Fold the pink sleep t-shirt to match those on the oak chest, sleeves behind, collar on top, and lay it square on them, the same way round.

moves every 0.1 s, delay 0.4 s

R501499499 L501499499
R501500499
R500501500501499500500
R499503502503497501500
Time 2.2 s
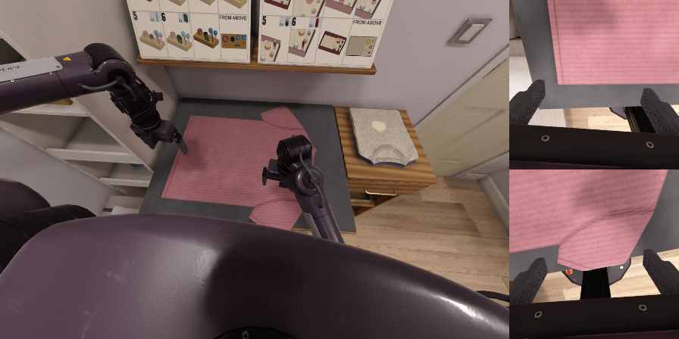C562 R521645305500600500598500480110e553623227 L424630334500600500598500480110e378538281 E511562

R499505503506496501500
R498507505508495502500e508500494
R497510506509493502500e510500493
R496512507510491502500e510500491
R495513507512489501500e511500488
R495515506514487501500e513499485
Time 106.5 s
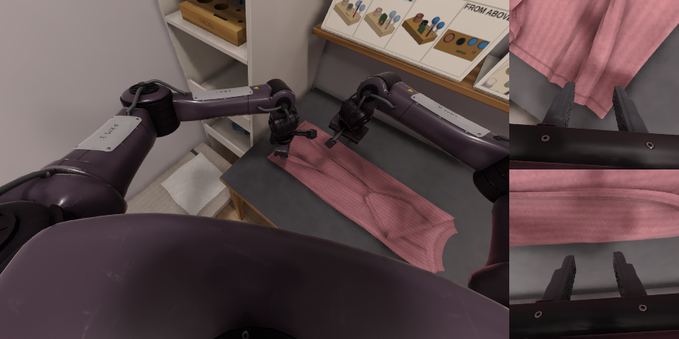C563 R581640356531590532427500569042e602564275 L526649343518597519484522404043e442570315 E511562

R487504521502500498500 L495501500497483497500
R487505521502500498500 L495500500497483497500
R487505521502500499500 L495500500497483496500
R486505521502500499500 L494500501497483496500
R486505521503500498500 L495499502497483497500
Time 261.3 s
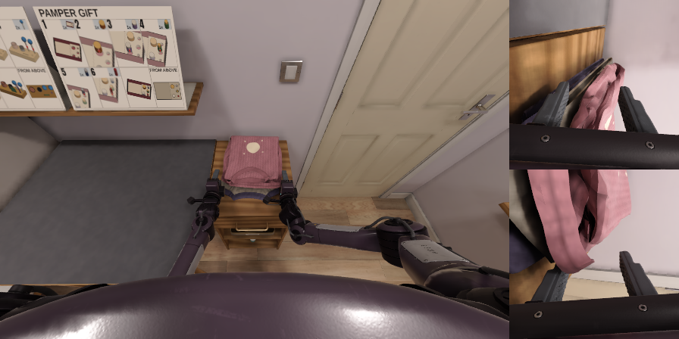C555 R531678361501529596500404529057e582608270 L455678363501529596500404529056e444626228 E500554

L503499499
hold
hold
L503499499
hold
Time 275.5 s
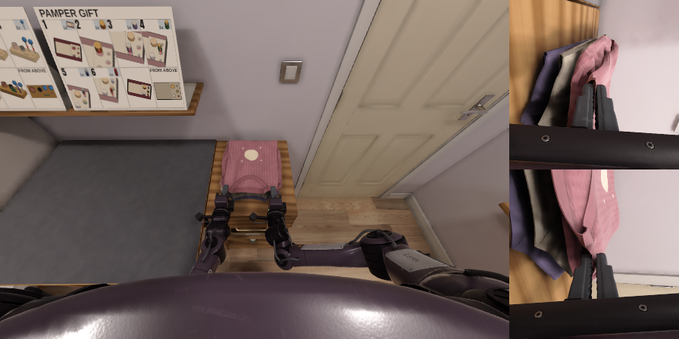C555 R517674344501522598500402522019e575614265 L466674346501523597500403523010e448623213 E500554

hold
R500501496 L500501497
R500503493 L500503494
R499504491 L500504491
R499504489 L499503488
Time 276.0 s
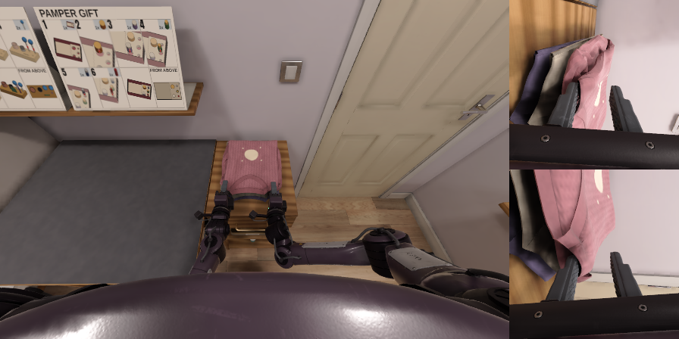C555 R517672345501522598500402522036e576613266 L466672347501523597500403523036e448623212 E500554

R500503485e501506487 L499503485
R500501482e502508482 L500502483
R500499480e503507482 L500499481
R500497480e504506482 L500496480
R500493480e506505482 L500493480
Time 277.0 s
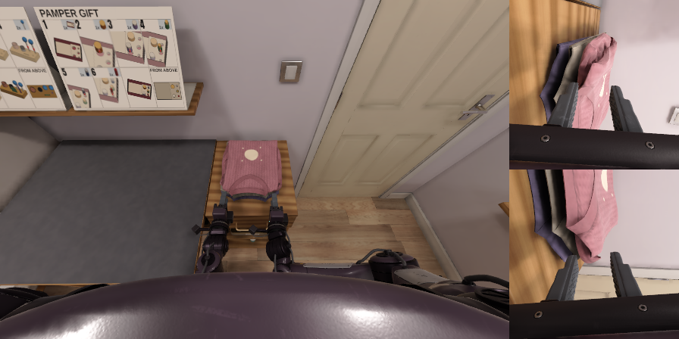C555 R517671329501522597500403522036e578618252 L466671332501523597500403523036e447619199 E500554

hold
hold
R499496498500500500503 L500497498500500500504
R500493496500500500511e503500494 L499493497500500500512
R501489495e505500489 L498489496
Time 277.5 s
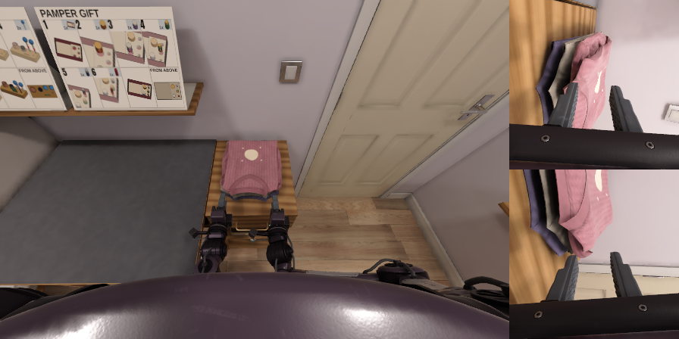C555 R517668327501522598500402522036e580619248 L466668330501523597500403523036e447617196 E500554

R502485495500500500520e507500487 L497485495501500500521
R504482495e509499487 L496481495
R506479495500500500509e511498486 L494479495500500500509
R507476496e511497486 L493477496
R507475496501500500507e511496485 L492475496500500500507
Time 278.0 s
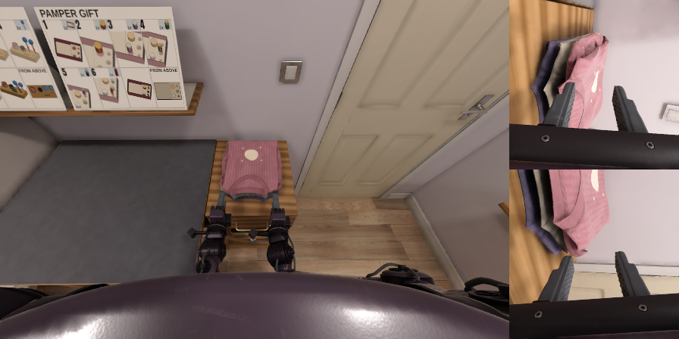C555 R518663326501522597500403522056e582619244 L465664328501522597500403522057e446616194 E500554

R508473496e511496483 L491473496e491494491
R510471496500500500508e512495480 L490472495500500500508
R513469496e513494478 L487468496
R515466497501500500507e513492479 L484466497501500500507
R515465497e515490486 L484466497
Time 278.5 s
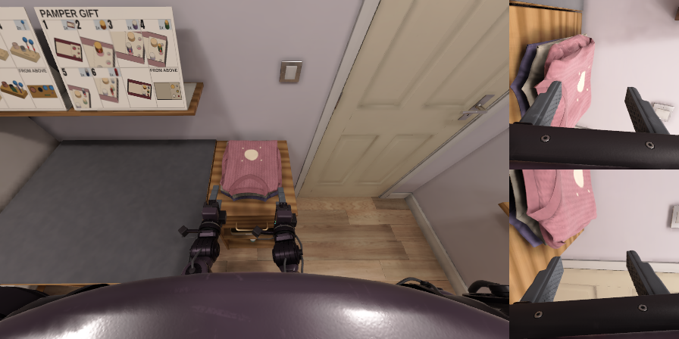C555 R521652324501522597500403522072e587617238 L462652327501523597500403523073e444613189 E500554

R515467497501500500503e515489490 L484467497500500500503
R512474497e512491493 L487474498
R509482497 L491481499
R505490499 L495490499
hold
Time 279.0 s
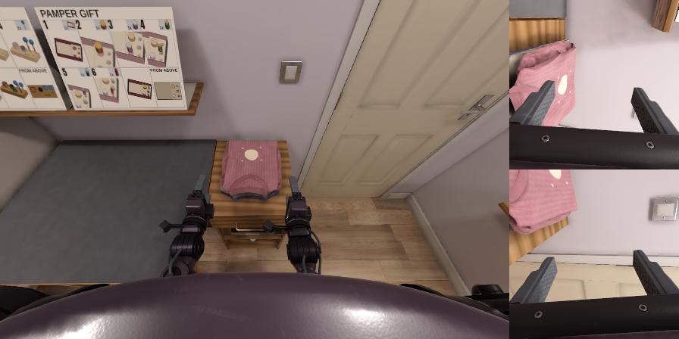C555 R530633323501522597500402522090e597612227 L453633325502523597500403523091e437608183 E500554

hold
hold
R499499498
hold
hold
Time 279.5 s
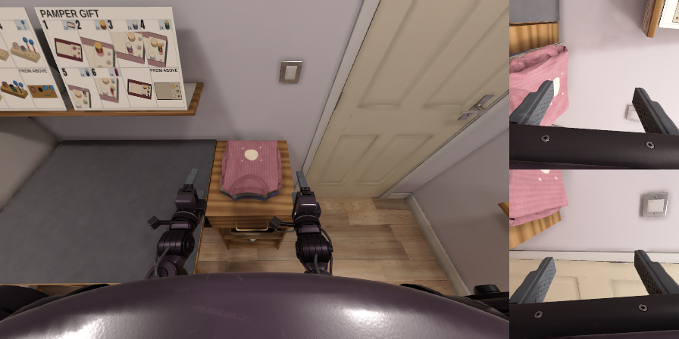C555 R532628322501522598500402522090e599610226 L451628325502523597500403523091e436608182 E500554

L499499499
hold
hold
hold
hold
hold
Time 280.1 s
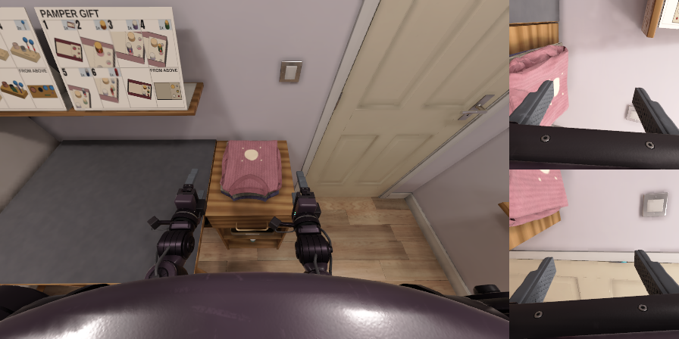C555 R532628322501522598500402522090e599610226 L451628325502523597500403523091e436608182 E500554

hold
hold
hold
hold
hold
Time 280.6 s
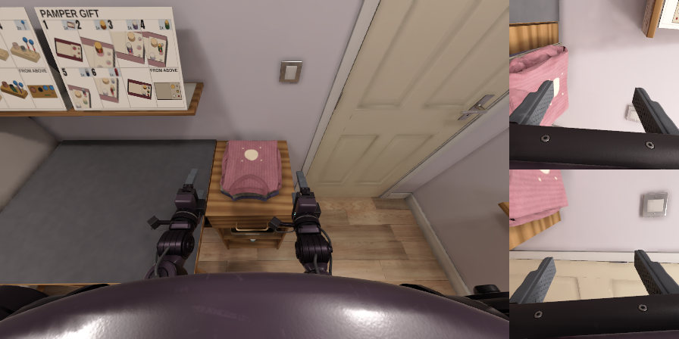C555 R532628322501522598500402522090e599610226 L451628325502523597500403523091e436608183 E500554

done
